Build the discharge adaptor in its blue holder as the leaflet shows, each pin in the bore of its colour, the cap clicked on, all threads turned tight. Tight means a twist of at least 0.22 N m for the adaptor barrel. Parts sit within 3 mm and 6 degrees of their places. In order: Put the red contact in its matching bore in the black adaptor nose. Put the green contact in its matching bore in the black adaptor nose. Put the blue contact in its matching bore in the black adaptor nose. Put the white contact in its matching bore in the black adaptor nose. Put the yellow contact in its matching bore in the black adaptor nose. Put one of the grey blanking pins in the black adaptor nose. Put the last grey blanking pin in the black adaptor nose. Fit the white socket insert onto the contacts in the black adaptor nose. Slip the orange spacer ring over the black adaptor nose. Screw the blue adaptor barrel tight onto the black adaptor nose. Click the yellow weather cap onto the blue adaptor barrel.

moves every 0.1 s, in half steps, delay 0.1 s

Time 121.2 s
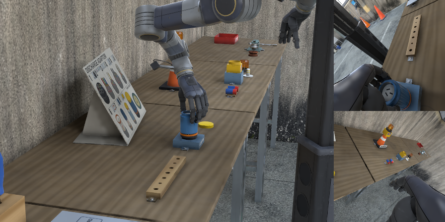C516 R610571747500600500475500597096t515488623i521606624m504606625r487607622l472604602e684558707 L520629704501600499457501590052t514486625i521418626m504419625r488425621l473423609e488546667

hold
Lt501492499i500506499m500503499
Lt500498500i500502500m500501500
Lt500501500i500499500m500499500r500499500l500499500
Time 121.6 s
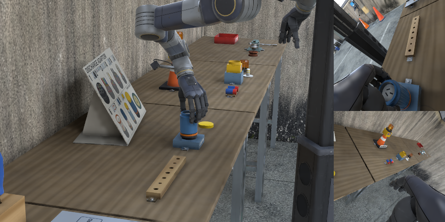C516 R610571747500600500475500597096t515488623i521606624m504606625r487607622l472604602e684558707 L520629704501600499458501591053t514487624i521418625m504419625r488425621l473423609e488545667

Lt500502500i500498500m500498500r500497500l500497500
Lt500503500i500497500m500496500r500496500l500496500
Lt500505500i500495500m500495500r500494500l500494500
Lt501506500i500495500m500494500r500490500l500490500
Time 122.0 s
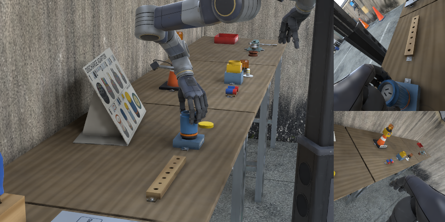C516 R610571747500600500475500597096t515488623i521606624m504606625r487607622l472604602e684558707 L520629705500600499458501591059t514489624i521415625m503416625r488422621l472420609e488546667

Lt501504500m501495500r500491500
Li499500500m501499500
Li500501500l500499500
L501498498500496500500m500502500
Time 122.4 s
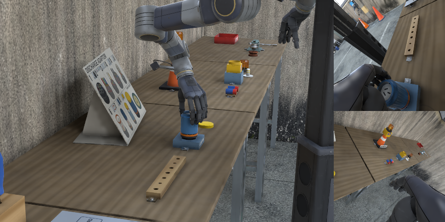C516 R610571747500600500475500597096t515488623i521606624m504606625r487607622l472604602e684558707 L520629704500600500458500591068t515494625i521412625m504411625r488413621l472410609e488546667

L501498498500478500500
L501500496502454501500
L500500496502426501500e469512447
L498498493500408500500
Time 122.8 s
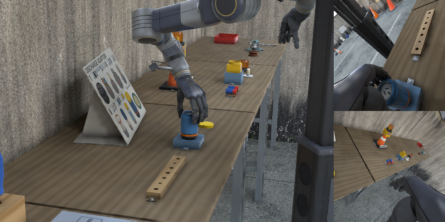C516 R610571747500600500475500597096t515488623i521606624m504606625r487607622l472604602e684558707 L520630705500600500436500577067t515494624i521412625m504412625r488412621l472410609e486547663

L500498494501400498500e464518413
L501498496501398498500
L502498494500400500500e474512402
L502498494500400500500
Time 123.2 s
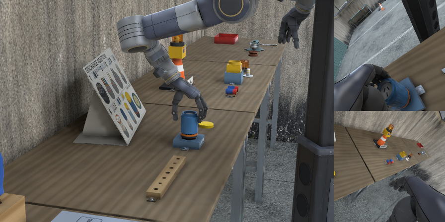C516 R610571747500600500475500597096t515488623i521606624m504606625r487607622l472604602e684558706 L520629704500600500401500511067t515494624i521412625m504412625r488412621l472410609e478551644

L501498496500400500500e487498409
L503498497502404501500
L503498497502418501500e489474451
L503500499500432500500
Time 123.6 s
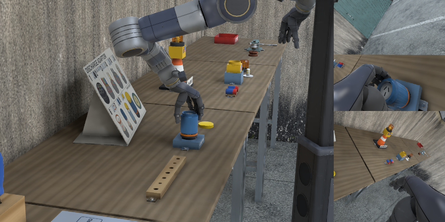C516 R610571747500600500475500597096t515488623i521606624m504606625r487607622l472604602e684558706 L520629703499600500419499441067t515494624i521412625m504412625r488412621l472410609e475550624

L503500499501438498500e498490478
L503498499501442498500e509520467
L505498498501442498500e522554455
L505498498500440500500
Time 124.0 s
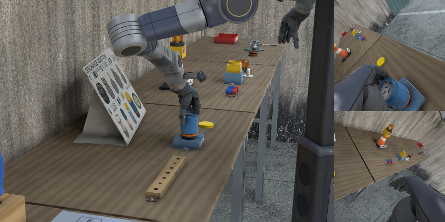C516 R610571747500600500475500597096t515488623i521606624m504606625r487607622l472604602e684558707 L521629703500600500454500411067t515494624i521412625m504412625r488412621l472410609e474548617

L503498499499436502500
L500500500499424502500e583616460
L499500502501410503500
L499498504501400503500
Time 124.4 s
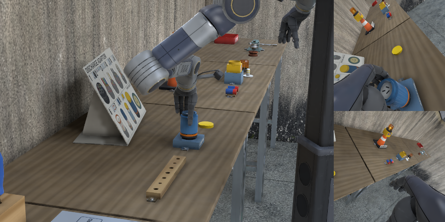C516 R610571747500600500475500597096t515488623i521606624m504606625r487607622l472604602e684558707 L521629703501600500507500400067t515494624i521412625m504412625r488412621l472410609e487570606

L501498503499398502500
L501498503499404502500
L501498503499412502500
L501502498499426502500
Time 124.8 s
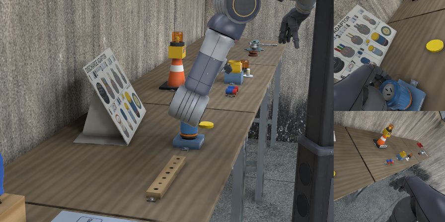C516 R610571747500600500475500597096t515488623i521606624m504606625r487607622l472604602e684558707 L521629705500600501573500432067t515494624i521412625m504412625r488412621l472410609e515593610

L502504494497452501500e623530531
L501502496497470501500
L502502494499476502500
L505504493499478502500
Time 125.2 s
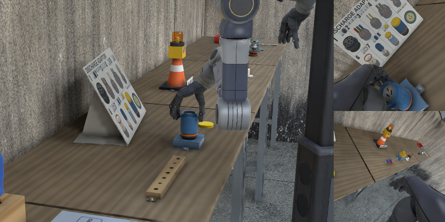C516 R610571747500600500475500597096t515488623i521606624m504606625r487607622l472604602e684558707 L521629704501600500593499462067t515494624i521412625m504412625r488412621l472410609e546601618

L499502497499482502500
L498500499500490500500
hold
hold
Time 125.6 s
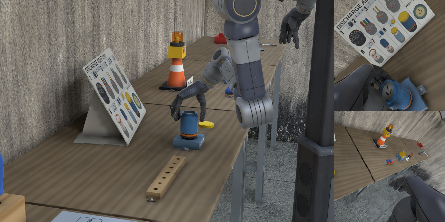C516 R610571747500600500475500597096t515488623i521606624m504606625r487607622l472604602e684558707 L521629704500600500596500473067t515494624i521412625m504412625r488412621l472410609e561599622

hold
Lt500495500i500505500m500505500r500506500l500504500
hold
Li500505500m500505500l500504500
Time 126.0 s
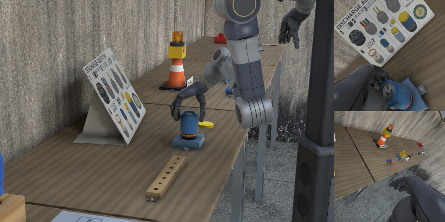C516 R610571747500600500475500597096t515488623i521606624m504606625r487607622l472604602e684558707 L521629704500600500596500473062t515492625i521415625m504415625r488415621l472413609e561599622

Lt500496500i500505500m500505500r500504500l500504500
Lt500496500i499500500l500504500
Lt500496500i500499500
Lt501484498i500509499m500503499r500504500l500504500
Lt502469494i500518498m500508498
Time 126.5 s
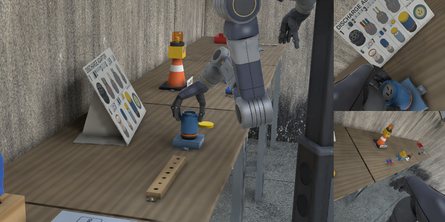C516 R610571747500600500475500597096t515488623i521606624m504606625r487607622l472604602e684558707 L521629704500600500596500473055t515488625i521417625m504419625r488420621l472419609e561599622

L499500497t503462490i499521497m500511498
Lt503468492i499518497m500510498
L499502497500502500500t503473494i499518498m500512498r500503500l500503500
L500502496500512500500t502479496i500515498m500509498
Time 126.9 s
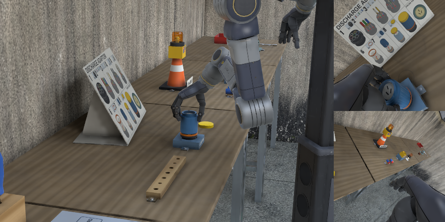C516 R610571747500600500475500597096t515488623i521606624m504606625r487607622l472604602e684558707 L521629704500600500596500472051t515484624i521418625m504419625r488424621l472422609e561599622

L500502496500522500500t501485498i500512499m501507499e449508476
L499502497501526498500t500489498i500510499m501505499e468504477
L499500497501526498500t499492499i500508499
L501500498500528500500t499495500i500506500m500504500
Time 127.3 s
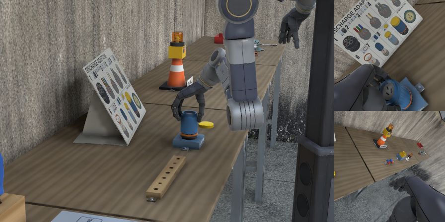C516 R610571747500600500475500597096t515488623i521606624m504606625r487607622l472604602e684558707 L521629704500600500590500457052t516486624i521419625m504420625r488426621l472424609e554600618

L501502496500546500500t499492500
L502502494500570500500t500489499i500506500m500504500
L500502494500582500500t500486498i500508499
L498502495500586500500m500505499
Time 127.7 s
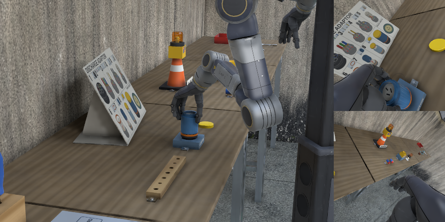C516 R610571747500600500475500597096t515488623i521606624m504606625r487607622l472604602e684558707 L521629704500600500565500424052t515487625i521418625m504420626r488426621l472424609e565598614

L498502495500590500500t500489499
L498502495500594500500t499490499
L498502495500596500500
L496502494500594500500t499490499m501505499
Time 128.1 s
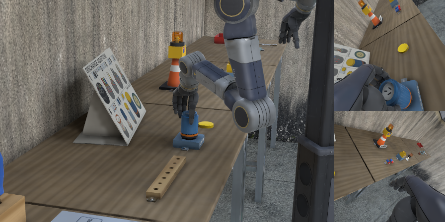C516 R610571747500600500475500597096t515488623i521606624m504606625r487607622l472604602e684558707 L521629704499600500502500400052t515486624i521418625m504420625r488426621l472424609e560599614

L496502494498586499500i499508500
L496502494498572499500
L498502495498566499500
L497502497498570499500t499489499i500510499m500506499
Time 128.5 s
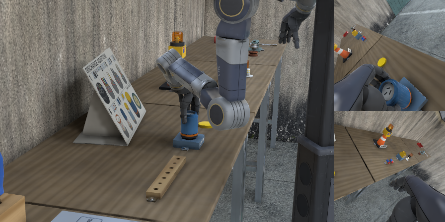C516 R610571747500600500475500597096t515488623i521606624m504606625r487607622l472604602e684558707 L521629704500600501445501417052t515486624i521418625m504419625r488426621l472424609e543601621

L495502496498580499500t499488499e404482537
L495502496497592501500
L493504495497600501500i500509499
L494504498497602501500
